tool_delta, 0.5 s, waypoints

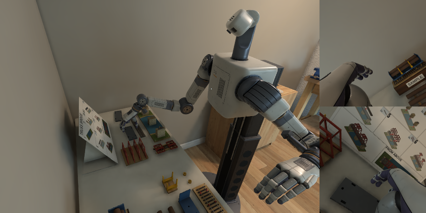R -203 730 938, 0 100 0, -91 0 -42, 81, tips 15 -1 124, 24 95 125, 6 95 125, -10 40 66, -21 39 60. L 313 450 289, -52 82 -24, 74 58 34, 96, tips 15 12 123, 21 -106 124, 4 -106 125, -13 -107 122, -28 -104 102. Base. Camera 778, 0 51 86, 100 -1 0

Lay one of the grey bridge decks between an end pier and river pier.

R500499531500500500482t500510500i500490500m500490500r500500500l500500500 L500500500 B500500500
